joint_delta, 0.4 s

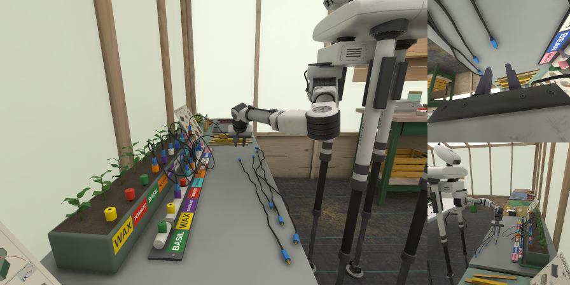R joints -76 78 99 130 -97 -64 -139, 590 -71 95, -1 -57 -82, 100 -3 0, 30. Torso joints 684. Base. Camera 630 975 413, 9 -96 -28, -100 -8 -2

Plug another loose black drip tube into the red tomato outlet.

R411410592481536573562516
